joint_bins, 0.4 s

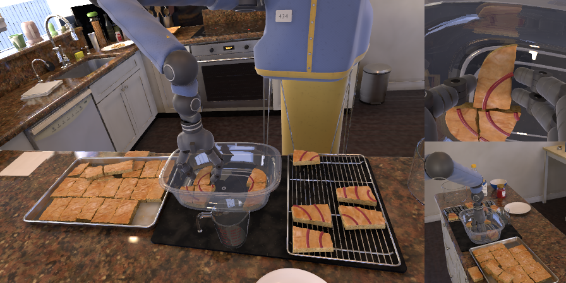R joints 107 31 -124 112 -61 4 53, 699 -150 37, 0 0 -100, -42 91 0, 47, tips 0 -35 176, 15 34 178, -15 34 178. Torso joints 785. Base. Camera 1229 297 615, -67 -49 -55, -50 85 -15

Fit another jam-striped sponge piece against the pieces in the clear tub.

132 89 124 133 85 102 169 92 128 125 128 128 131 128 128 131 128 127 128 128 128
